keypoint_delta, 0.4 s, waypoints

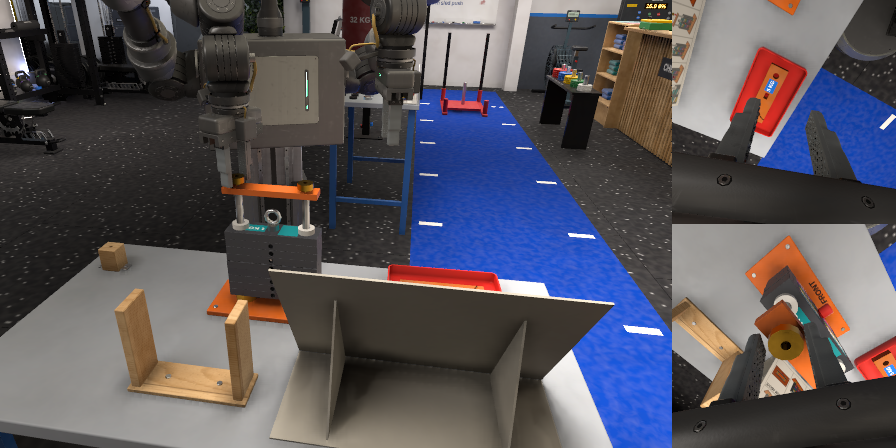R -181 311 830, 0 100 0, 55 0 83, 36. L 103 238 865, 0 100 0, -10 0 100, 43. Base. Camera 591, 1 44 90, 100 -1 0

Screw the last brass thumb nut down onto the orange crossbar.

R500499501555501495445501503 L500500500 B500500500
